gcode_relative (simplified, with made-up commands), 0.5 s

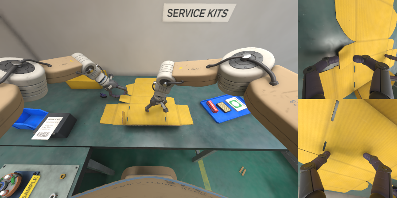R 478 -36 818, 20 9 -98, -41 91 0, 86, tips 0 -53 146, 0 49 145. L 568 181 840, 12 -47 -87, 0 -88 48, 31, tips 0 21 130, 0 -27 132. Base. Head 0 48. Camera 102 5 1327, 67 0 -75, 0 -100 0

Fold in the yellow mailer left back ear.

T1 G91 G1 X0.4 Y-0.1 Z-1.0 A0.0 B0.0 C0.0 S87.0
T2 G91 G1 X-0.3 Y-49.7 Z20.7 A0.4 B-0.2 C0.4 S14.1
T2 M100 (index) 0.0 0.5 1.3
